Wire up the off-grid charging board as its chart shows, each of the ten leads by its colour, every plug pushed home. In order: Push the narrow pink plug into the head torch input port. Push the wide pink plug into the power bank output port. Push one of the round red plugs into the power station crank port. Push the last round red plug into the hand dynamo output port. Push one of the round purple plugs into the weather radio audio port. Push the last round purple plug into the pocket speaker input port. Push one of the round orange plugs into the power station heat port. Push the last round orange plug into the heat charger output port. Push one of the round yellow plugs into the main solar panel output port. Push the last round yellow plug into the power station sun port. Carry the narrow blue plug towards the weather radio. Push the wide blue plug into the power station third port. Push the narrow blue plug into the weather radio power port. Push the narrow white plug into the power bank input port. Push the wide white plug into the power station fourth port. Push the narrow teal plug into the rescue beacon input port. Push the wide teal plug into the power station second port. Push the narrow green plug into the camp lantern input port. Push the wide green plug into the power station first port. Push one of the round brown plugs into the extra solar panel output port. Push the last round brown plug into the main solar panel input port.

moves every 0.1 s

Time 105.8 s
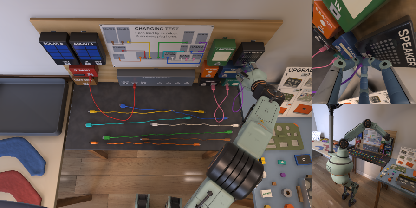C569 R601708370503556583588460524003t500488646i502502641m489507646e547633260

Rt499515492i493496495m516485488
Rt499515492
R500501502t499517491i491494493m518483486
R500501504501500500500t499518489i489494492m520483484
R500502507502500500500t499519489
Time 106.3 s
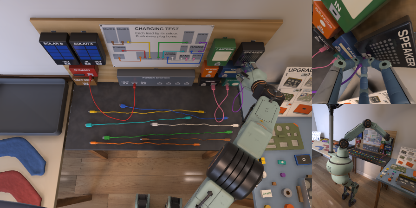C569 R601707370503556583588459524002t500488646i502501640m489507646e547633260

R502502509502496500500t499519489m521483484
R502502509501494500500t499518489
R499502509500503500500t499518489
R496503509500511500500
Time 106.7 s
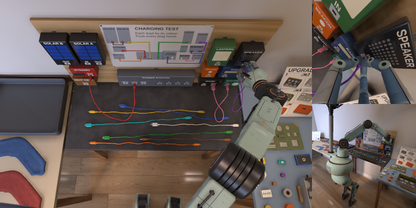C569 R601707371501554584588459525002t500487646i501500640m488506646e547635261

R498504508502503500500i490495493m523488485
R502504506503494500500
R501503506499496501500
R499501507495503500500
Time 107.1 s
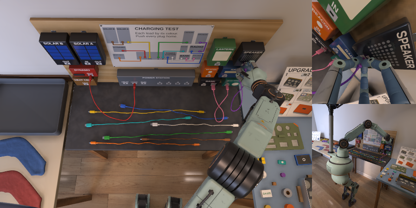C569 R601707372501554584588459524001t500488646i501501640m490507646e548635261

R499502507497503500500
R500503506501499500500m521485485
R501503506502498500500
hold
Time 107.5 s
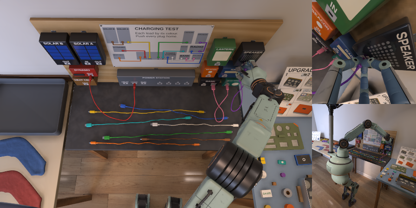C569 R601707372503555584588459524001t500488646i501500639m490507645e547635262

R500503506
hold
Rt500514493i492495495m516488489
R500503504t500505498i497498498m506496497
R500503503t500499500i501501500m499500500
R500503502t500497500i503502500m497501500
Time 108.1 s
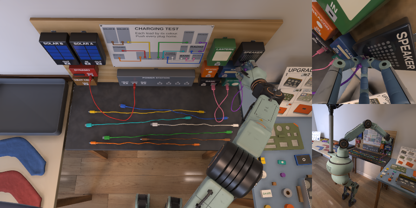C569 R601707372503555584588459524003t500487646i501501639m489508646e547635261

Rt500495500i505503501m496502500
R500502500t500494500i512507505m494502500
R500500498t500495500i515508506
R500498496i511506505
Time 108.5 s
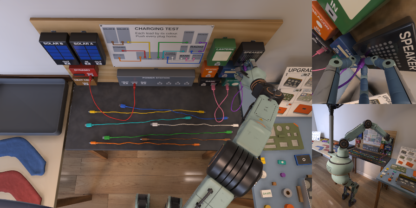C569 R601708372502555584588459524018t500480646i511506643m483510646e547635261

R500497494500501500500i507504503
R500493490500504500500i505503503m500500501
R500489484500507500500i502501502
R501488478500510500500
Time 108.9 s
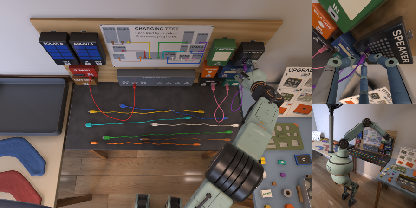C569 R601705368507554584589459519026t500479646i519511647m482510647e545630258

R503491471499512501500i499500500
R506498463499513501500
R509504455499514500500
R508509451499515500500
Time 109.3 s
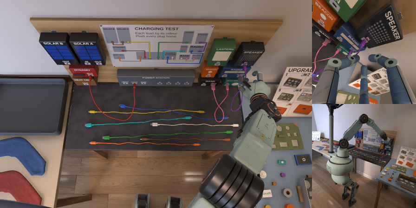C569 R604703352523555581592460502025t500479646i518511647m483510647e539620250

R504512449499516500500i499499499m501499499
R496516451499517501500m500500499
R488521456499517501500m499500500
R479526462499517500500m499500500
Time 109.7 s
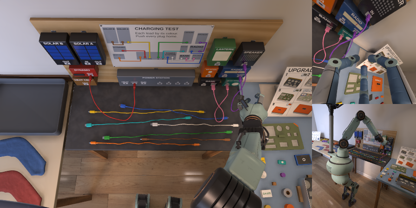C569 R603710331541555573590461479024t500479646i517510646m483510646e532613243

R472529465499517500500
R470529467498516501500
R469530469498516501500
R468530471499516500500
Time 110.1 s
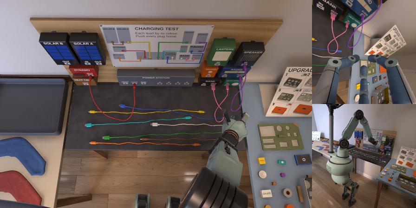C569 R592721317555557562584461461024t500479646i517510646m482510646e526612244

R466531473499516500500
R463531478499516500500
R460531482499517500500
R459531488499516500500
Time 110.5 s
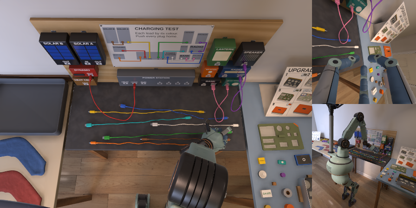C569 R575735305569557544570461441024t500479646i517510646m482510646e520616254

R457531492499516501500
R457530495500516501500
R457529496500516500500
R455531495499516500500
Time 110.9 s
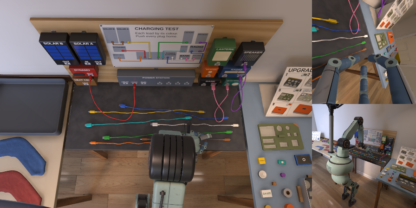C569 R556748302577557527555461426024t500479646i517510646m482510646e507627268

R457530495499515501500
R463527496500514501500
R471523497500512501500
R484520498499510501500
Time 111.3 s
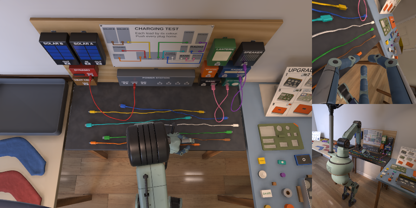C569 R540760299581558510539460417024t500479646i517510646m482510646e494638277

R497517500499508501500
R505514501500507501500
R507511500500506500500
R504507500
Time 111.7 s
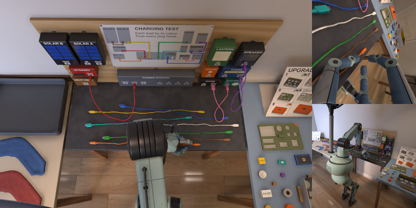C569 R541767299581558501529460413024t500479646i517510646m482510646e494645281

R502504500500501500500
R501502500500501500500
R501501500
hold
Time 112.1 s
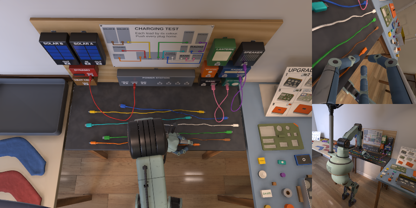C569 R541768299581558499528460413024t500479646i517510646m482510646e495646282

hold
hold
R514501502
R527502503500501500500
R527505503
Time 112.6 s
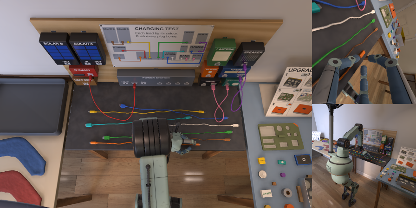C569 R547768300581558498527460413024t500479646i517510646m482510646e499647283

R520507502
R511508501
R505508500
R501508501
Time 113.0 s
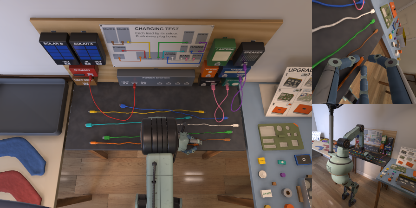C569 R553771300581558498527460412024t500479646i517510646m482510646e503650284

R501508500t500505500i496498500m505498500
R501506500t500503500i499500500m501500500
R500503500t500503499i495497498m505497498
R500502500t500506498i490494496m509494496
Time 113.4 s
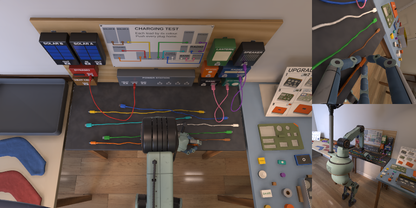C569 R553774300581558498527460412018t500484646i515509646m485509646e503652285

R500503500t500506497i489494495m510493495
hold
Rt500505499
Rt500504499m505493497
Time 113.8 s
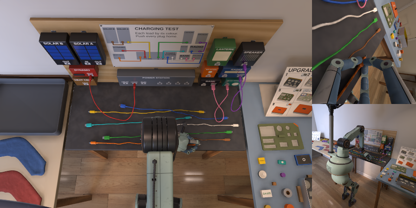C569 R553774300581558499527460412005t500487644i505503642m490508644e503652286

hold
Ri499499500
Rt500505498i499499500m506492496
hold
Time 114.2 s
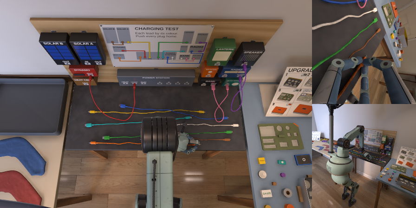C569 R553774300581558499527460412005t500487645i504503642m490508645e503652286

hold
R500490499t500509496i494497496m511489492
R498479500500499501500t500511495i492495495m514487491
R489473503500495501500t500510495i494497497m511488492
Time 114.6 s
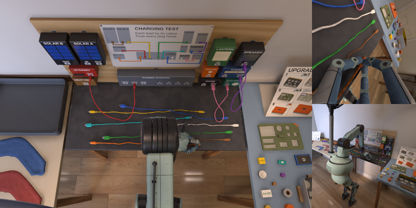C569 R553770300581559499528460413003t500487645i503502641m490508645e503648283

R478471506500491500500t500508496i498499499m508490494
R468469510500487499500i499500500
R462468512500484500500m509489494
R461469512500483500500t500509496i498499499m510488493
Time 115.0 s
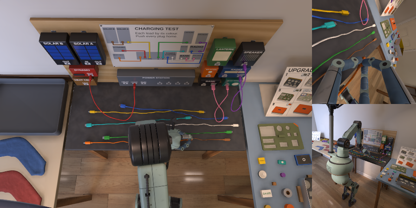C569 R540757305580559514544460419003t500487645i503502641m490507645e495635275

R460468512500482500500t500508496i499500499m509489493
R460468512500482500500t500510495i497499498m510488492
R460469513500482500500t500511494i495498497m512487490
R462471513500483500500t500513493i494497496m514485489
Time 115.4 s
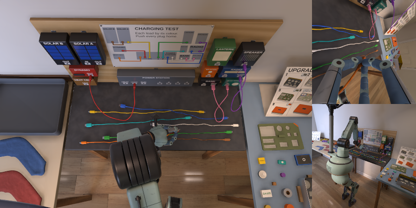C569 R522743311573559535564460434003t500487645i503502641m490507645e489624263

R462473514500483500500m513485489
R463480517500482500500i494497497
R464487521500482500500
R466497524501482500500
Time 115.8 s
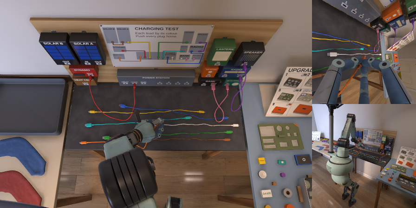C569 R505734319561559553579460453002t500487645i502501641m490507645e486617255

R468505527501482500500t500511494i498499499m511487491
R469512529501482500500t500512494i497499498m513486490
R470515530501482500500t500513493i496498497m513485489
R470516530501481500500
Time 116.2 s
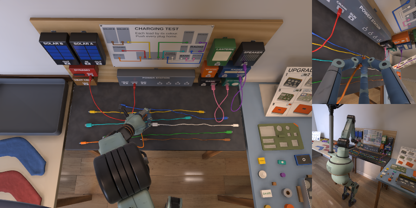C569 R491738332545558568588460475002t500487645i502501641m489506645e482622260

R470516530501481500500
R470517531501481500500
R470517531501481500500
R470517532501481500500
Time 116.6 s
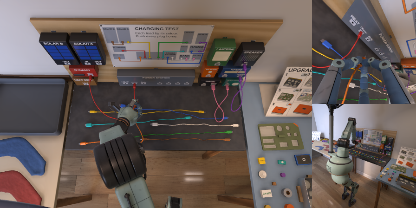C569 R477745346525556579591459500002t500487645i502501641m489506645e480629267

R472516531501482500500i497499498m513484489
R473515529501483500500
R476514527500485500500
R484512524500489501500
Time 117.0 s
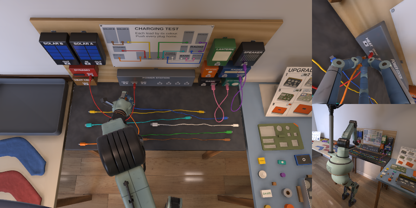C569 R464751359506556583588458522002t500487645i502501641m489506645e479638273

R493509521500493501500
R498507519t499514492i498499499m514484488
R500504516
R500503510t499509496i504503503m509487493
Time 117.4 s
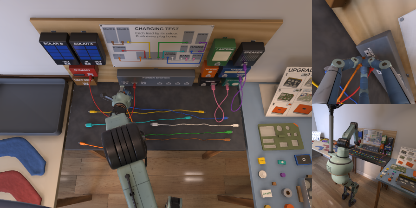C569 R462754367500556583587459527002t500487645i502501641m489506645e480643277

R500501505t499509496m508488493
Rt499510495m509487492
R500501501t500508496i499499499m508492495
Rt500506497i499499499m506493496
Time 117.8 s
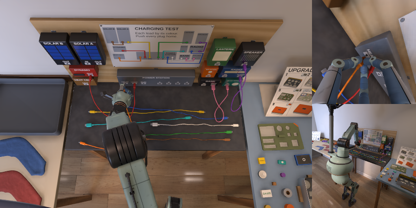C569 R462754368500556583587459527005t500487645i505504643m489507645e480643277

hold
hold
R501500502501500500500
R502501505
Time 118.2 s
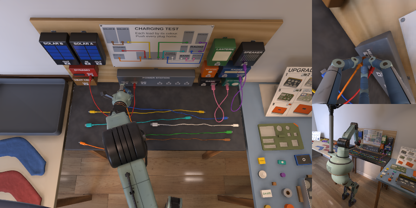C569 R462754369500555583587459527005t500486645i504503642m489507645e480644278

R502503505501499500500
R502503503
R502502503
R502502503
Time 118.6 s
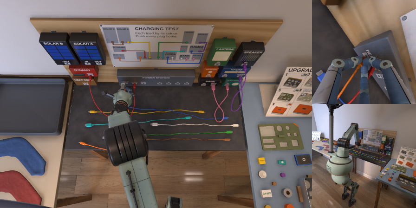C569 R463756370499555584587459528005t500486645i504503642m490507645e481645279

R501501504
R500500504
R500500505t500508496i498499499m507491495
R500500506t500509496i497498498m509490494
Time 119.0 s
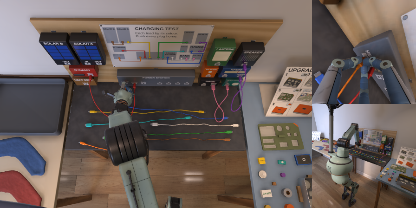C569 R463756371499555584587459528005t500486645i504503642m489507645e481646279

Rt500511495i495497497m511489493
Rt499512494i496497497m512488491
Rt499513493i495497496m513487490
Rt499513493i494496496m514486489
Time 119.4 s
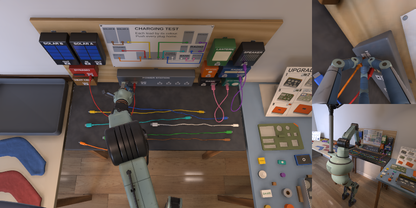C569 R463756372499555584587459528003t500487645i503502641m489507645e481646279

R500501504t499515492i492495494m516485488
R501501506501497500500t499517491i490494493m518484486
R502502508502495500500t499517490
R500502509502502500500t499517490
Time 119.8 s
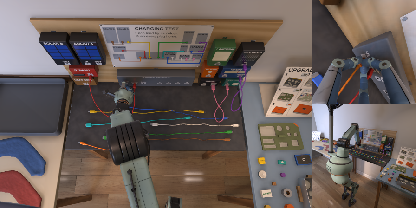C569 R464756372496554584586458531002t500487645i502501641m489506645e482646280

R497502508502510500500t499517490
R498503507503504500500t499517490m519484485
R502502505503494500500
R502501506499496500500
